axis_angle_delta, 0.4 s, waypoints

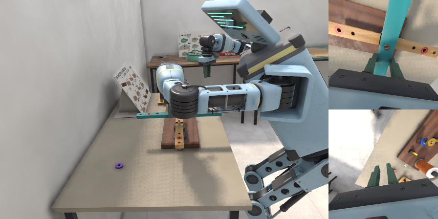R 411 -340 211, 0 1 -100, 50 87 1, 20. L 510 130 154, 0 1 -100, -26 97 1, 35. Base. Camera 181 1138 617, 31 -87 -38, -95 -31 -7

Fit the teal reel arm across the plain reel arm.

right position: 0.0 0.0 0.0
left position: -0.1 -0.1 -1.1; rotation: -0.90 0.36 0.25 0.3; gripper: 0.0
